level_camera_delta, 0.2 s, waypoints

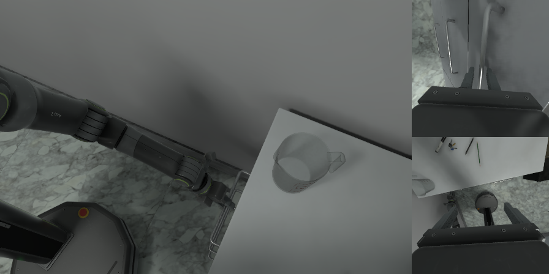R -21 453 -103, 0 100 0, -52 0 -85, 110. L 69 1135 251, 56 79 -26, 72 -61 -33, 28. Camera 1219, 1 92 39, 100 -1 0

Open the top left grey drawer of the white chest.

R500500500 L502503500500500500500
